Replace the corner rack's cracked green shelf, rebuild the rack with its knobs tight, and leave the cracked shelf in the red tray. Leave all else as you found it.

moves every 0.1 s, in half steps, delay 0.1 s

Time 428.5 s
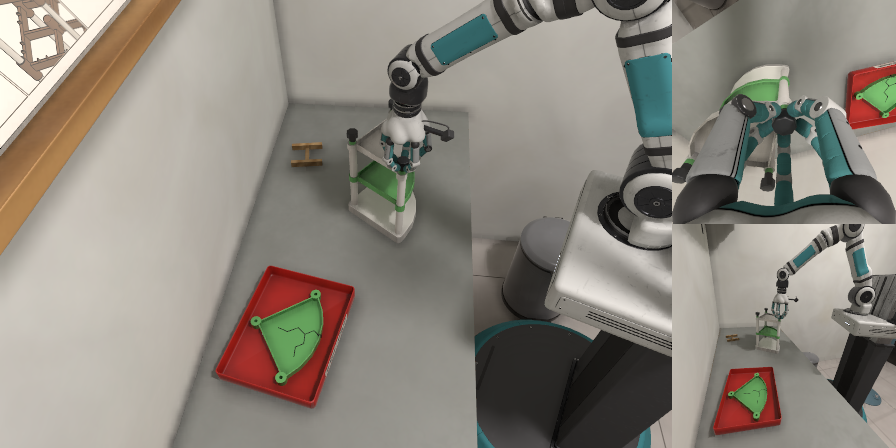C550 R525707469500600500400500503024t500480645i519494646m513516646r488516646l481494646e594583426

R501500502501604502500
R501500502501604502500
R503500501500604500500
R501500502500604500500
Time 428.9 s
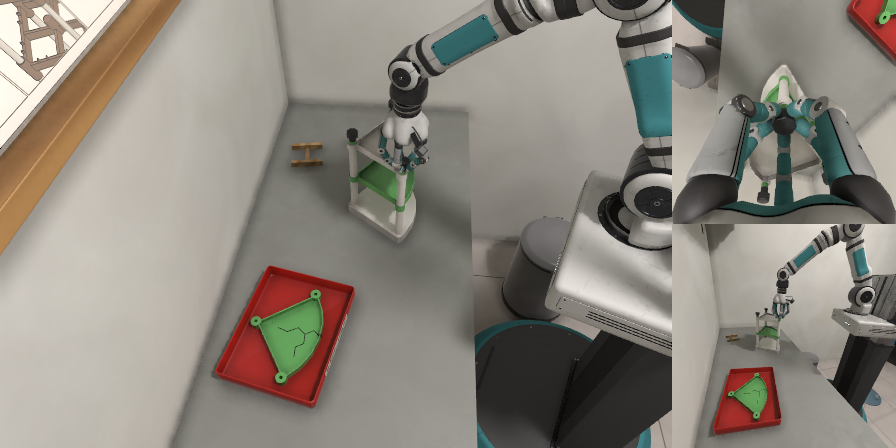C550 R525707469500600500431500572024t500480645i519494646m512516646r488516646l481494646e594583426

R501500502500604500500
R503500501501604502500i486506492m492491494
R503500501501604502500
R501500502500604500500
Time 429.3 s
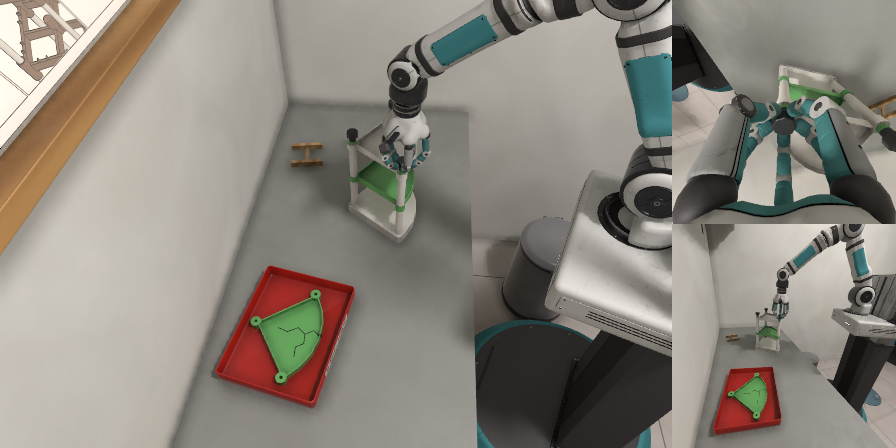C550 R525707469500600501502499600024t500480645i519494646m512516646r488516646l481494646e594583426

R501500502500604500500
R503500501501604502500
R503500501501604502500
R503500501500604500500
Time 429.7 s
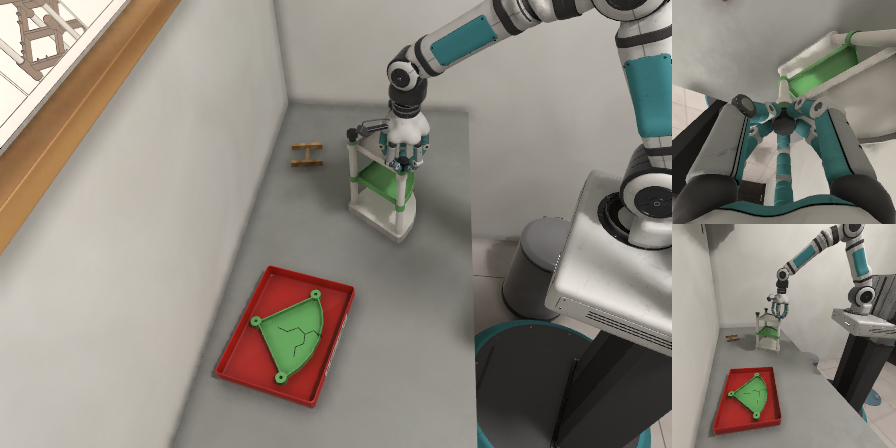C550 R525707469500600500564500577024t500480645i519494646m512516646r488516646l481494646e594583426

R503500501500604500500
R503500501500604500500
R503500501500586500500
R503500501500544500500
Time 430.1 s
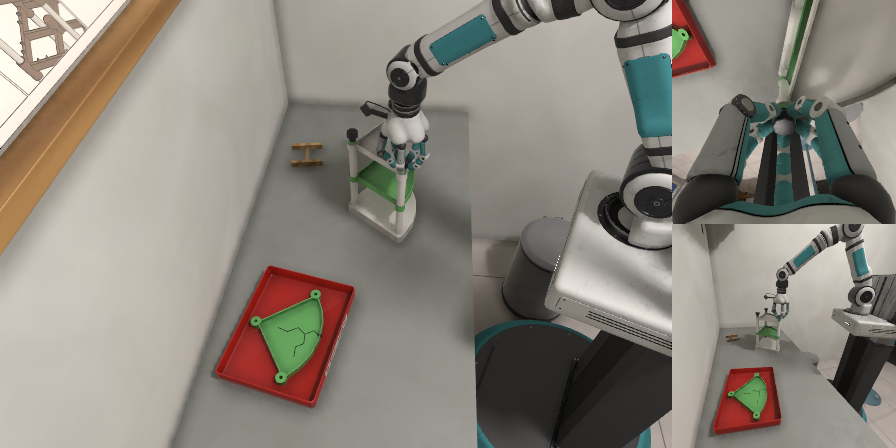C550 R525707469501600500600499501024t500480645i519494646m512517646r488516646l481494646e593584426

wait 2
Rt500505497i489504494m495492495r506492495l511503494
Rt500502499i496501498m498497498r502497498l504501498
Rt500499500i501500500m500501500r499500500l499500500
R503500501500492500500
R503500501500456500500t500499500m500501500r500501500
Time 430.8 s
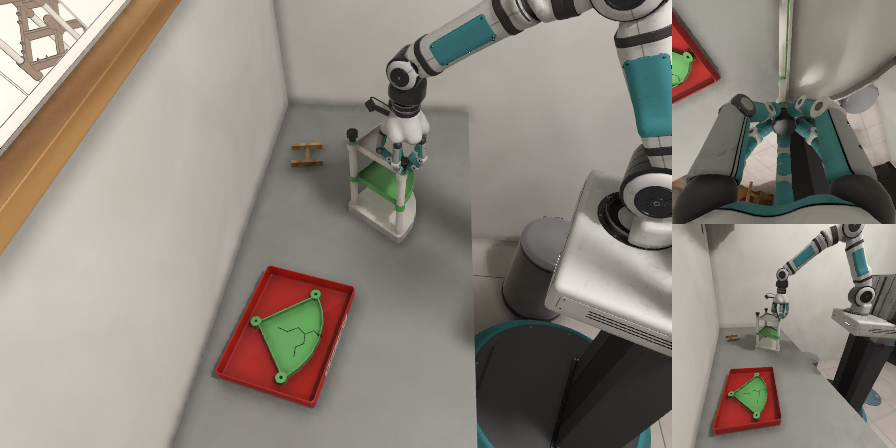C550 R525707469501600500599499490026t500480645i520494646m512517646r487517647l480493646e593584426

R503500501500416500500t500499500i501500500m501500500r500501500l499500500
R504500500500398500500t500497500i502499500m502502500r499502500l498499500
R504498500501396502500t500497500i503498500m502502500r499503500l497499500
R503496501501396502500t500498500i502499500r499502500
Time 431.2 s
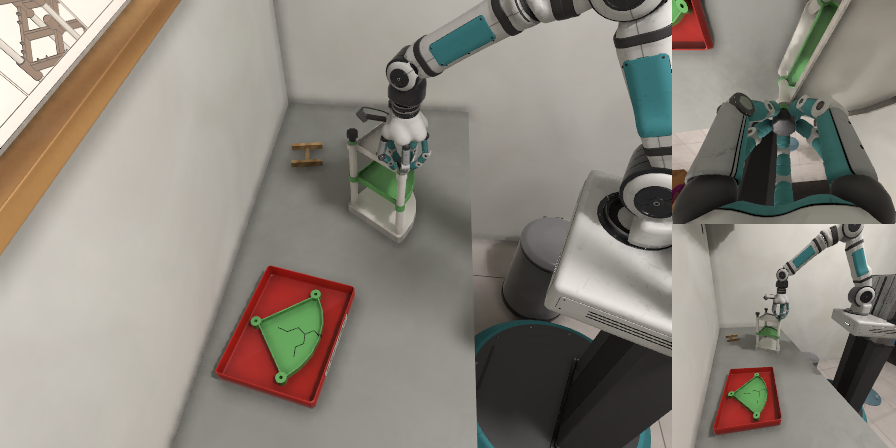C550 R525708469501600500592499540030t500477646i521494646m513519646r486518647l478493646e593584426

R503496501500396500500i502499500r499502500
R502498499500396500500t500499500l499500500
R503498501500396500500t500499501m501501500l499500500
R503498501500396500500t500499501i501499500
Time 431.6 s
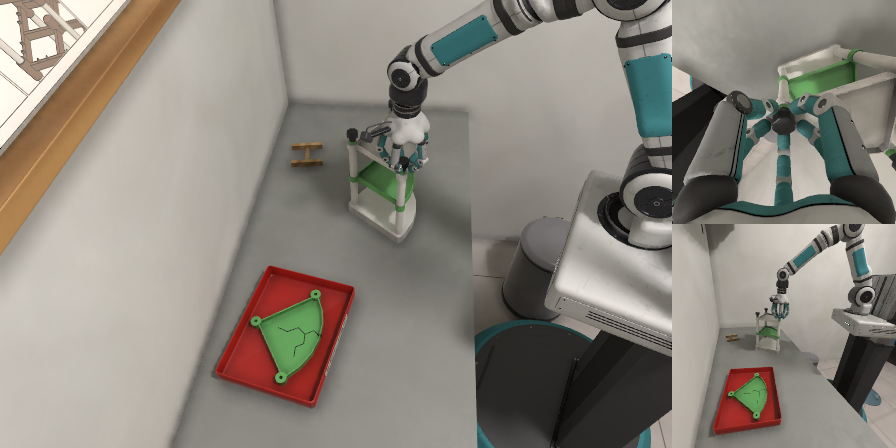C550 R525708469500600501537499593034t500475646i524493646m514520646r485521647l476492647e594583425

R503498501499396498500t500499501l499500500
R503498501499396498500
R503498501500396500500
R503498501500396500500
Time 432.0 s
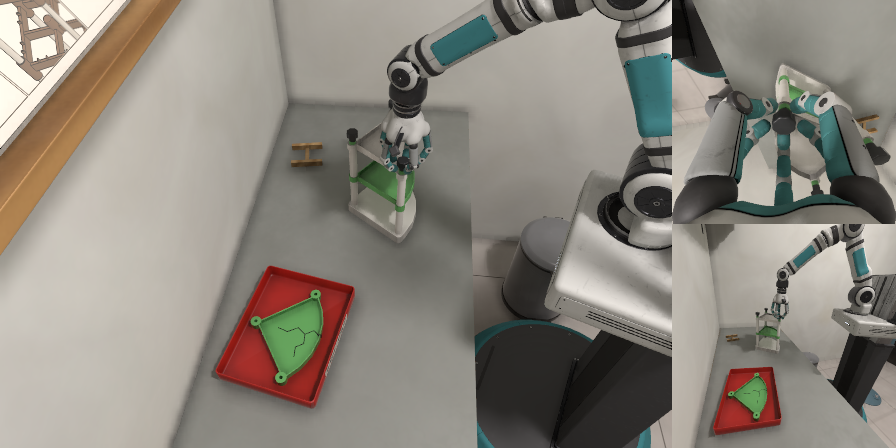C550 R525707469500600500461500592036t500474647i524492646m515521646r484521647l475492647e594583426

R502498499500396500500
R502498499498398501500
R503498501498398501500
R503498501500396500500
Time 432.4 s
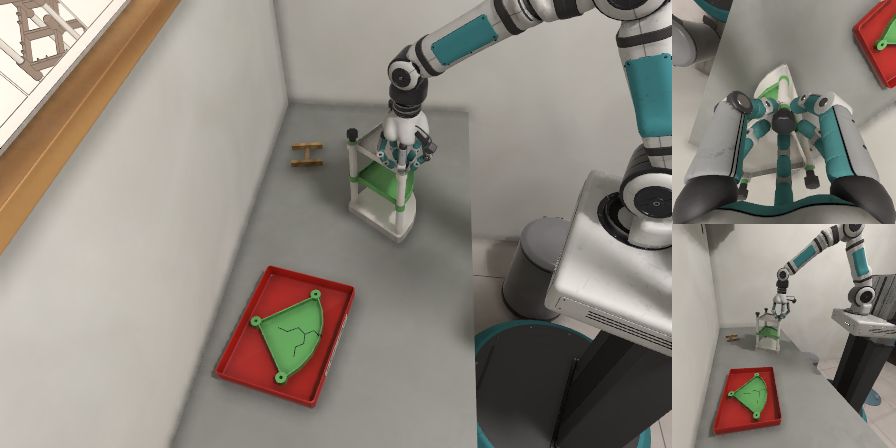C550 R525707469500600500408500538036t500474647i525492646m515521646r484521647l475492647e594583426

R503498501500396500500
R502498499500396500500
R503498501500396500500
R503498501500396500500
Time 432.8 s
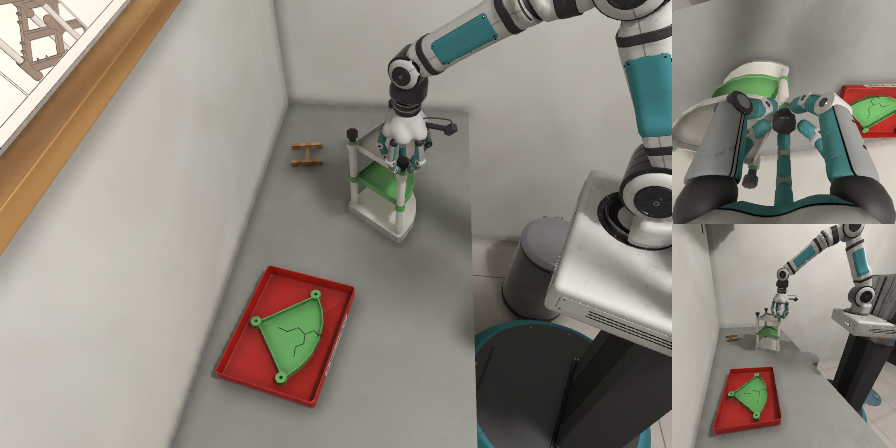C550 R525707469500600499407499463036t500474647i525492646m515521646r484521647l475492647e594583426

R503498501500396500500
R502498499500396500500
R502496499500396500500
R503496501501396502500
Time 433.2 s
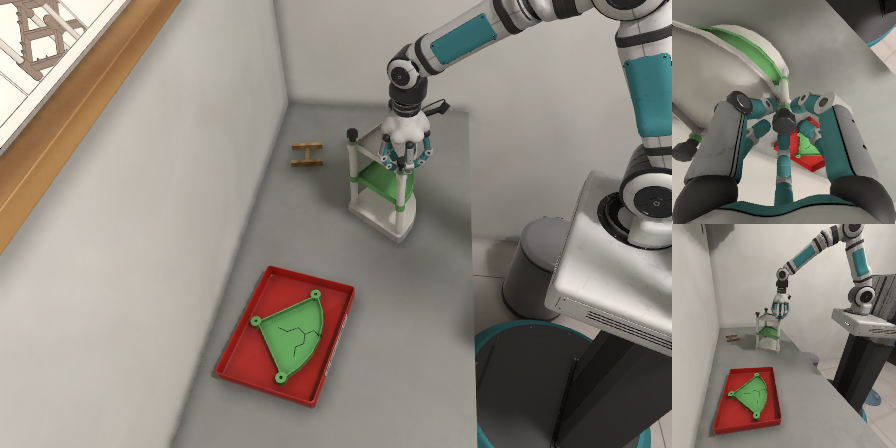C550 R525707469500600499461499408036t500474647i525492646m515521646r484521647l475492647e594583426

R503498501501398502500
R503498501500398500500
R503498501500416500500
R503498501500456500500
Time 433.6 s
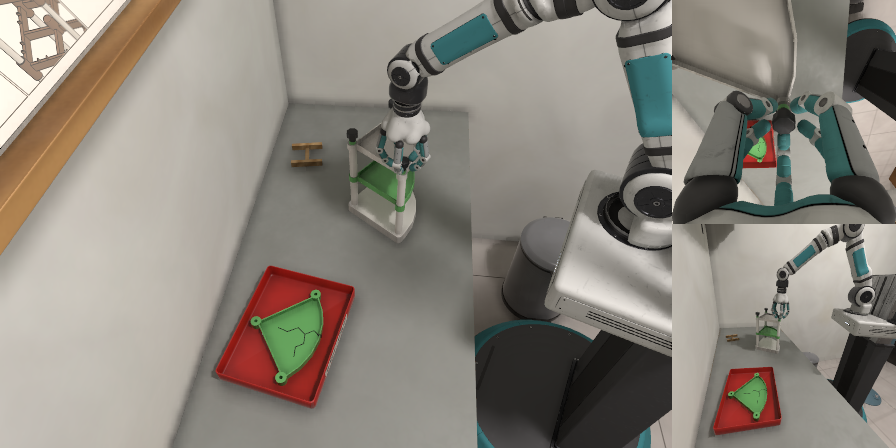C550 R525707469500600500536500407036t500474647i525492646m515521646r484521647l475492647e594583426

hold
hold
Rt500502500m500499500r501499500l501500500
Rt500505500i496501500m498497500r503496500l505502500
Rt500506500
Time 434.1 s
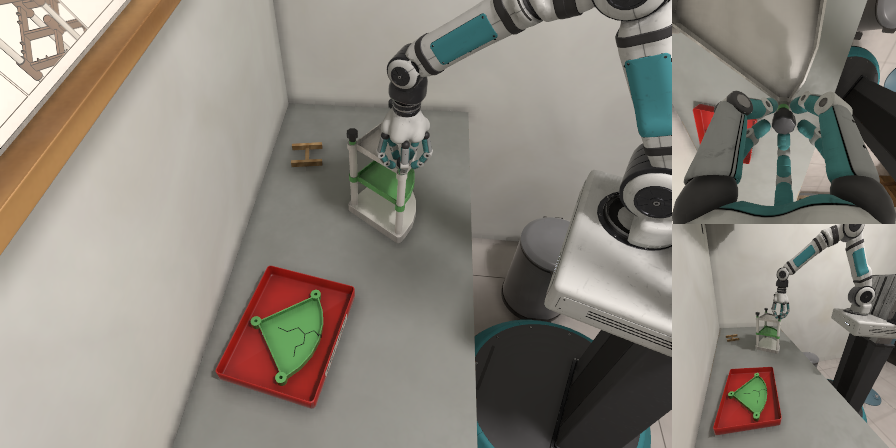C550 R525707469500600500553500415036t500474647i525492646m515521646r485521647l475492647e594583426

R502498499500508500500t500506500m497496500r504496500l505502500
R502498499500544500500i496502500m497496500r503496500l505502500
R503500501500582500500t500500499i496502500r501499499
R503500501500600500500t500503499i500501500m499499500r501497499l502500499
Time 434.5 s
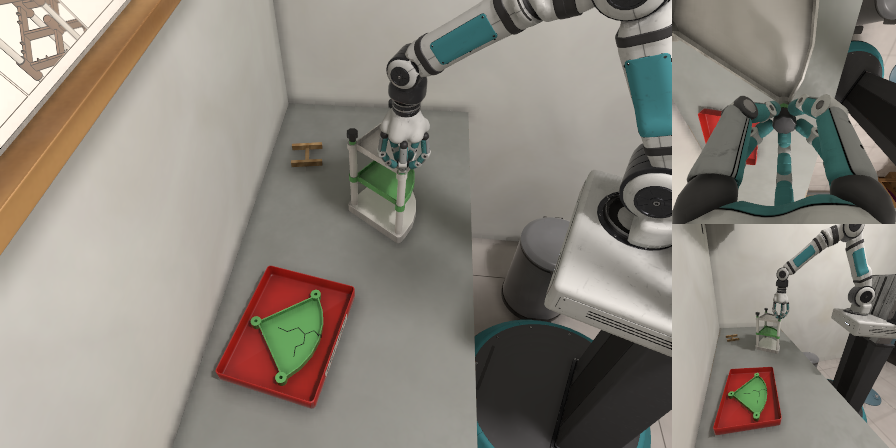C550 R525707469500600500541500409027t500479648i521493646m513518647r488518648l480494647e594583426

R503500501500604500500t500507497i496502497m496495497r504493496l507501496
R503500501500604500500t500511496i491503495m493491494r507489494l512503494
R503500501500604500500t500512494i487504493m491488492r509486492l515504492
R502498499501604502500
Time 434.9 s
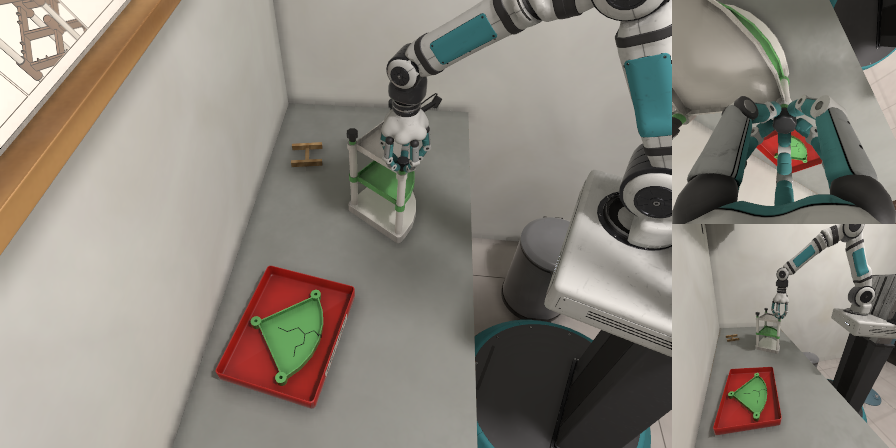C550 R525707469500600500467500406025t500480647i520493646m513517647r489517647l481494647e594583426

R502498499501604502500l513504493
R502498499500604500500m491489493
R502498499498604501500r508488492
R502498499498604501500
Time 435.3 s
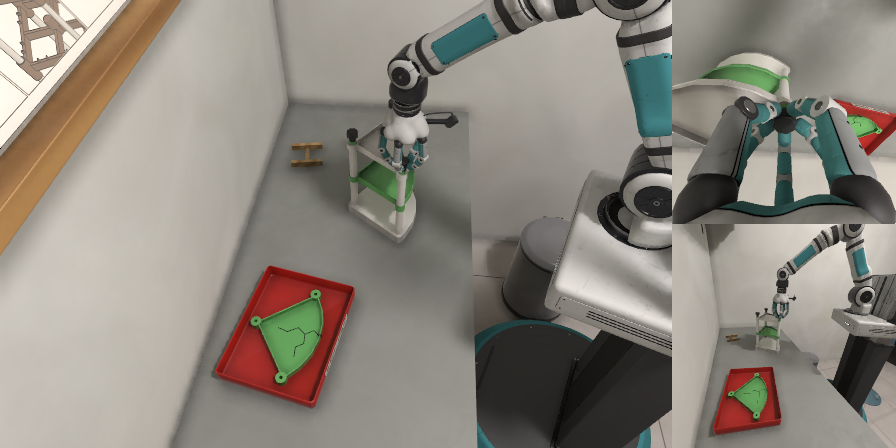C550 R525707469500600500410500456024t500481647i519493646m512516646r489516647l482494646e594583426

R502498499500604500500
R502498499500604500500
R502498499501604502500
R502498499501604502500
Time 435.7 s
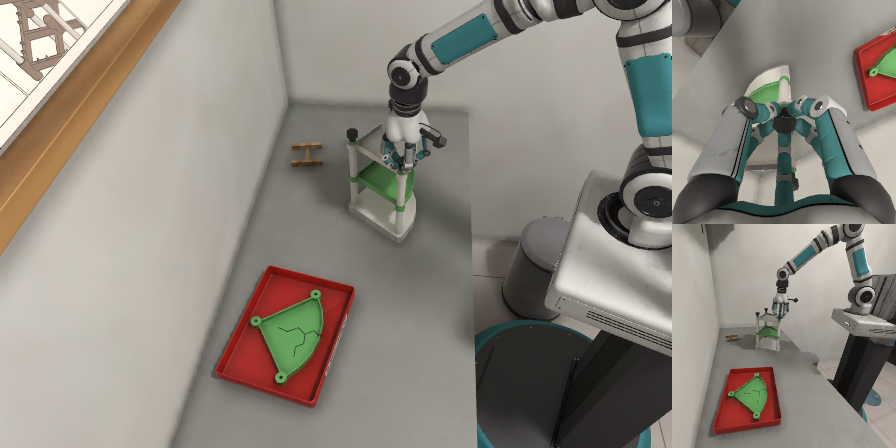C550 R525707469500600500405500532024t500481647i519493646m512516646r489516647l481494647e594583426

R500498500500604500500
R500498500500604500500
R501498502501604502500
R501498502501604502500
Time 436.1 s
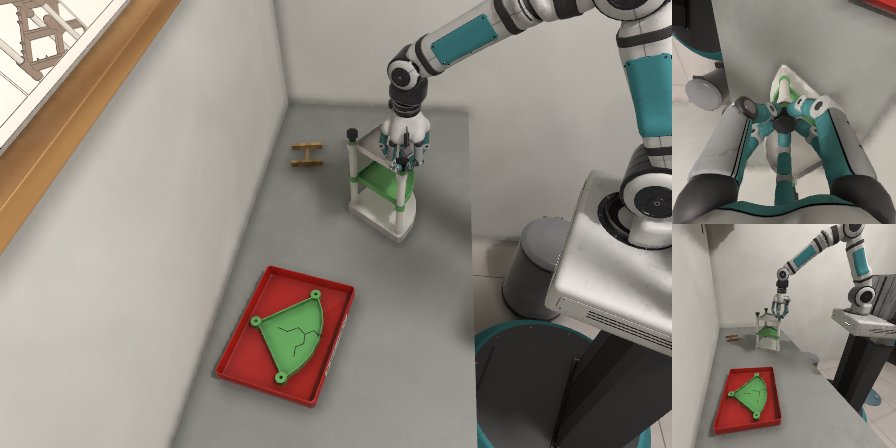C550 R525707469500600500455500589024t500481647i519493646m512516646r489516647l481494647e594583426

R501498502501604502500
R501498502500604500500
R501498502500604500500
R501498502501604502500
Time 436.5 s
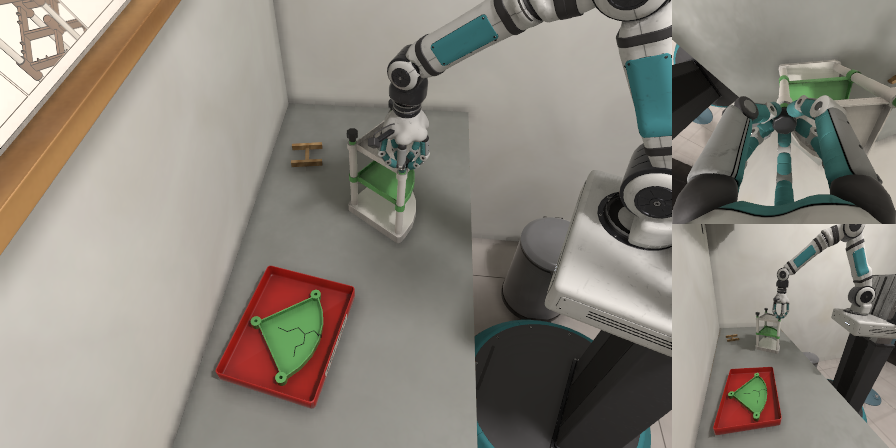C550 R525707469501600500531500595024t500481647i519494646m512516646r489517647l481495646e594583426

R501498502501604502500
R501498502500604500500
R503498501500604500500
R503498501500604500500
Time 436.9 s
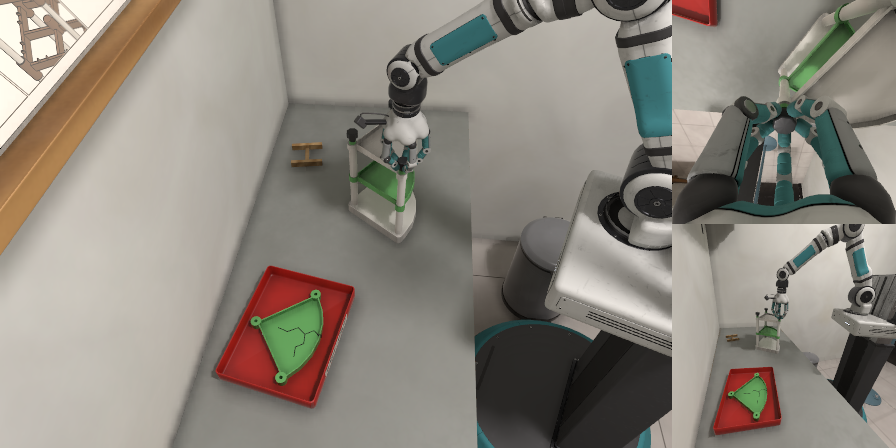C550 R525707469500600500584500554024t500481647i519494646m512517646r489517647l481495646e594584426

R503498501500584500500
R503498501500544500500
hold
hold
